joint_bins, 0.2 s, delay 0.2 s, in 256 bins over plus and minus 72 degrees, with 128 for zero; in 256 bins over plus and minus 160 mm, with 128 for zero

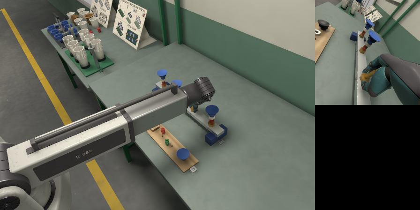R joints -13 84 189 35 -70 -71, 704 260 81, -2 -1 -100, 23 97 -1, 18, tips 14 31 121, 26 64 123, 6 64 122, -8 30 72, -17 31 63. Torso joints 706. Base. Camera 396 -449 862, 14 71 -69, 94 -32 -13

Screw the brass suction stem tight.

121 128 111 94 141 189 10 127 122 131 128 131 129 128 131 130 128 128 126 128 128 128 128 128 128 128
